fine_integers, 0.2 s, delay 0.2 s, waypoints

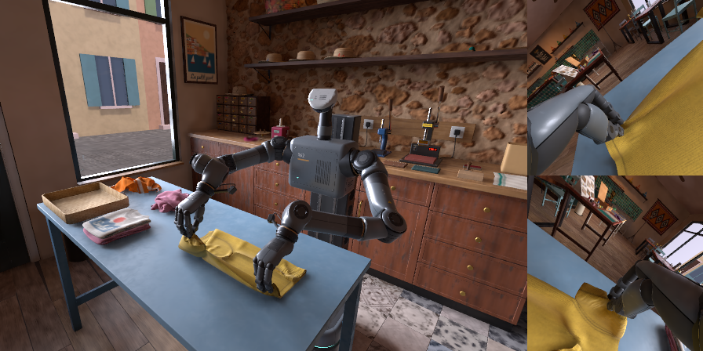R 726 -117 118, 18 0 -98, 98 -1 18, 0, tips 16 38 124, 24 50 125, 6 50 126, -13 48 121. L 699 164 50, 18 0 -98, -98 1 -18, 0, tips 16 -36 124, 24 -51 125, 6 -51 126, -13 -47 121. Base. Camera 1197 547 562, -75 -59 -30, -62 78 2
72648,-11731,11843,21346,21177,1996,0,1628,3818,12405,2374,5019,12484,560,4986,12577,-1264,4786,12071,69894,16352,4970,-21190,21321,-1978,0,1624,-3551,12443,2377,-5059,12495,560,-5118,12601,-1259,-4736,12118,0,0,0

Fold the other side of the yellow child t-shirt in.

67650,-11861,11843,20835,20679,2905,0,2161,7521,10472,2175,2834,11385,560,3650,11775,-1300,4776,12073,68614,16359,4970,-20758,20885,-2760,52,2148,-7369,10577,2178,-2764,11392,560,-3815,11893,-1303,-4723,12118,1,0,1
